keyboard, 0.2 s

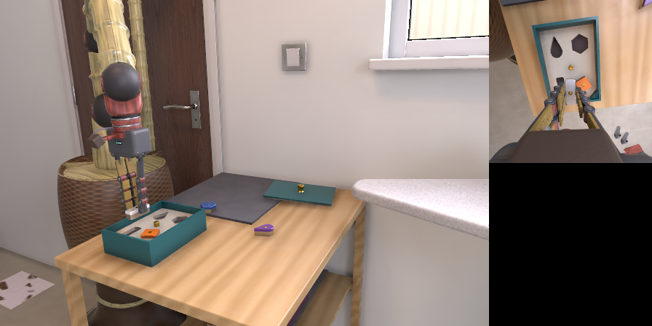R -263 319 832, 1 100 0, 83 -1 -56, 21. Camera 436, -1 27 96, 100 3 0

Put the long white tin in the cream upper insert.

> a19 f13 w7 q3 x8
